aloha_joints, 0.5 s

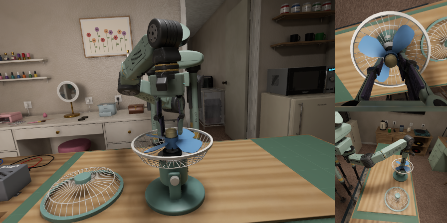R joints 37 113 -78 70 -72 109 46, 795 15 218, 0 0 -100, -12 -99 0, 40. Torso joints 573. Base. Camera 1278 48 366, -98 -8 -21, -7 100 -6
[0.638, 1.968, -1.355, 1.214, -1.255, 1.901, 0.797, 0.34, 0.573, 0.000, 0.000, 0.000]

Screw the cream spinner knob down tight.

[0.622, 1.917, -1.284, 1.212, -1.325, 1.954, -0.245, 0.34, 0.573, 0.000, 0.000, 0.000]
